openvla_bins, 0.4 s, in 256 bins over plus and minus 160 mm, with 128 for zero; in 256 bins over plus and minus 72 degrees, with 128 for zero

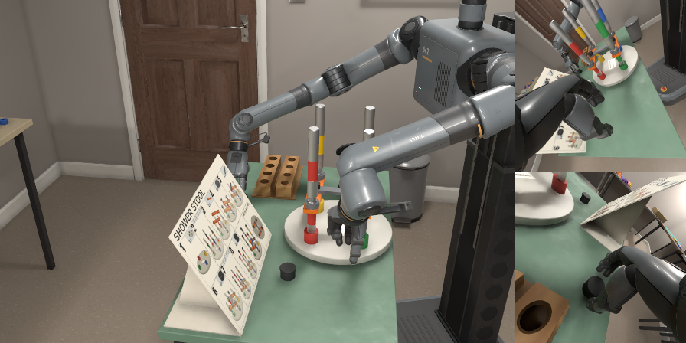R -53 69 1764, 3 89 46, -19 45 -87, 58, tips 17 9 123, 27 84 125, 6 84 125, -13 40 67. L 199 165 1157, 3 89 46, 16 45 -88, 49, tips 17 -14 124, 26 -79 125, 6 -80 124, -13 -41 67. Base. Camera 916, -3 -89 -46

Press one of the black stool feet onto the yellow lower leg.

129 142 135 128 128 128 154 128 128 128 128 128 128 128 128 128 128 128 128 128 128 128 128 128 128 129 128 128 128 128 128 128 128 128 128 128 128 128 128 128 128
